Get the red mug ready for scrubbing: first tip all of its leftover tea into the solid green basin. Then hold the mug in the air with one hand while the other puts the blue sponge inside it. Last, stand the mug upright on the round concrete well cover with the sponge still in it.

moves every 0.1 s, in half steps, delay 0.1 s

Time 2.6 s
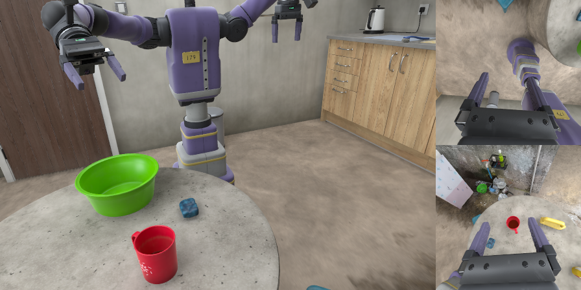C527 R443532378556558440427500432068e410506463 L550530482500600500405500468068e558483539

hold
hold
R502498508
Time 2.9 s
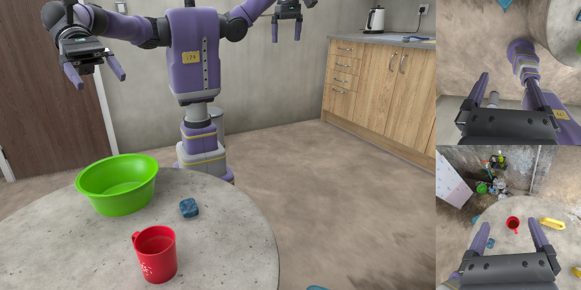C527 R443532378556558440427500432068e410506463 L550530482500600500405500468068e558483539

R503498512
hold
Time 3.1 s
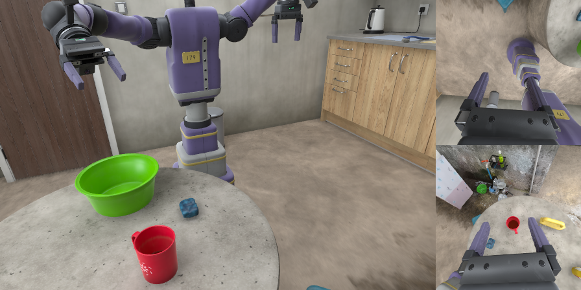C527 R443532379556558440427500432068e410506464 L550530482500600500405500468068e558483539

hold
hold
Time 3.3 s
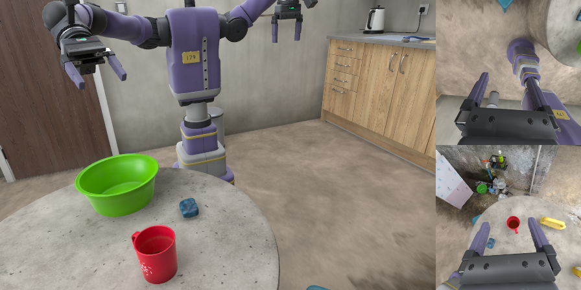C527 R443532379556558440427500432068e409506464 L550530482500600500405500468068e558483539

hold
R501504506 L501504504
R499512506e509518494 L501514504e498512492
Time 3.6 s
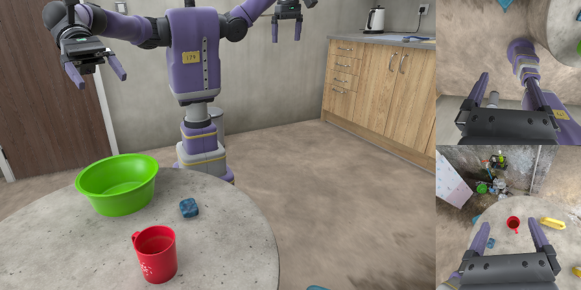C527 R443532379556558440427500432068e409506464 L550530482500600500405500468068e558483539

R499520504e509528494 L499522502e498524492
R501528504e506534492 L499528502e500530492
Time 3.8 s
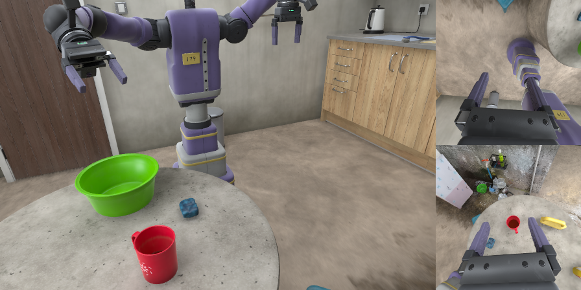C527 R443535379556558440427500432068e409509464 L550533482500600500405500468068e558486538

R501534506e504538493 L500534502e502534491
R501540506500500502500e502542493 L501542504e502540491
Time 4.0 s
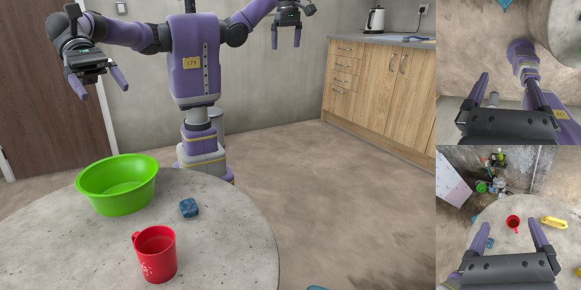C527 R443539379556558440427500432068e409513464 L550537482500600500405500468068e559489538

R501548506e502546493 L501548504e504544491
R501548504e501546494 L500548502e504544491
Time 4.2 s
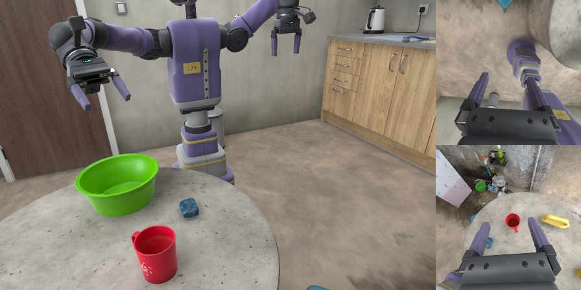C527 R443545379555558440427500432068e408517464 L550543482500600500405500469068e559494538

R501544504e501544494 L500546502e503542489
R501536506e502540493 L501538504e502538491
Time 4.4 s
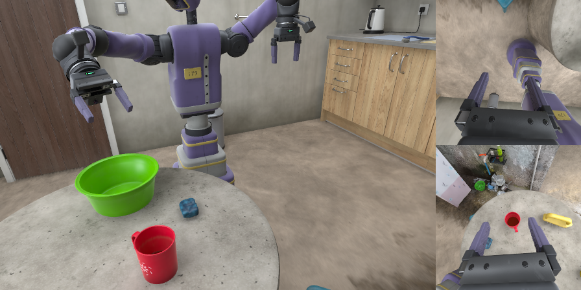C527 R443550379555559440427500432068e407522463 L550548482500600500405500468068e560499538

R499536506e502538493 L499536504e500538492
R499538504e502542493 L499538504e502540489
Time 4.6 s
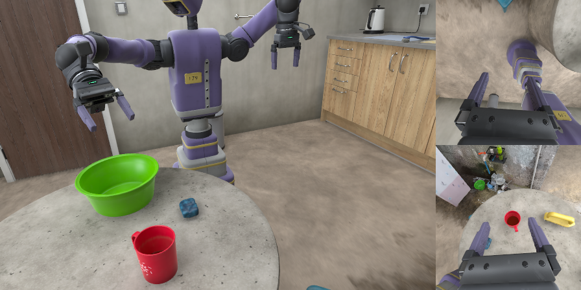C527 R443554379555558440427499432068e407526463 L550552482500600500405500468068e560504538

R501538504e502542493 L500538502e502540489
R501538506502500500500e502540493 L500538502e502540489
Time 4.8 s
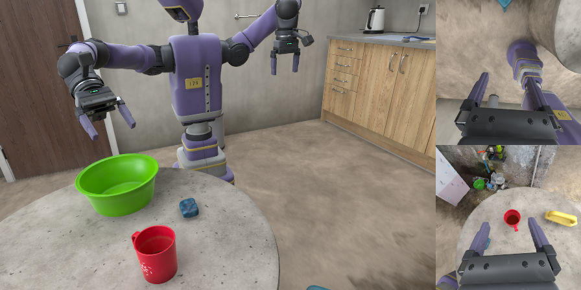C527 R443559379555558440427500432068e406530463 L550557482500600500405500468068e560508538

R501538506e502540493 L501538504e502540489
R501538504e501540494 L501540504e502540491
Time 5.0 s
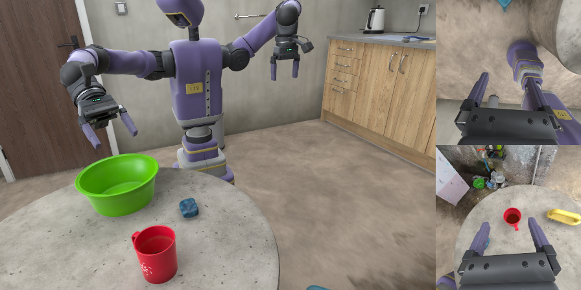C527 R443564379555559441427500432068e406535463 L550561482500600500405500468068e561513538

R501538504e501540494 L501540504e502540489
R501536504e501540494 L500536502e502540489
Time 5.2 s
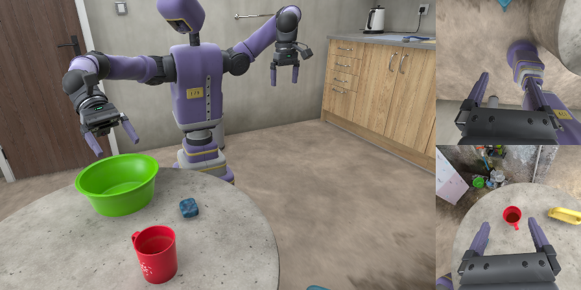C527 R443568379555559441427500432068e405539463 L550566482500600500405500468068e561518538

R501536504e501540494 L499536502e502540489
R499540504e501540494 L499540504e502540489
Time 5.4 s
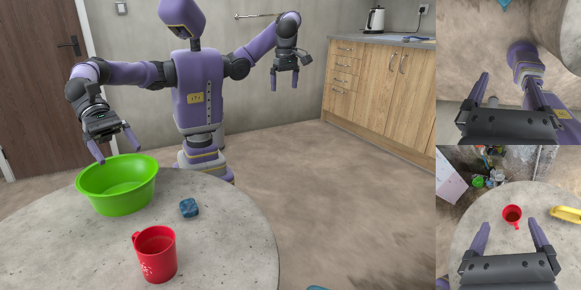C527 R443572379555559441427500432068e404543462 L550570482500600500405500468068e561522538

R499538504e501540494 L501540504e503540489
R501532504e501536494 L500534502e502538489
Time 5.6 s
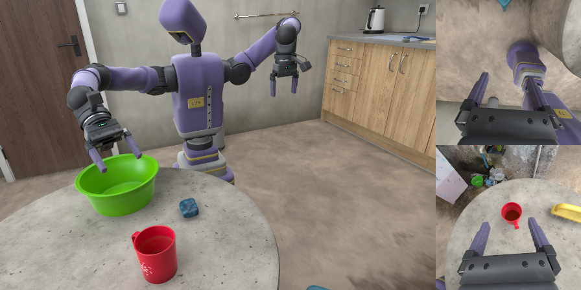C527 R443577379555559441427500432068e404547462 L550575482500600500405500468068e562527538

R501534504e501538494 L500536502e502538489
R501536504e501540494 L501538504e502540489
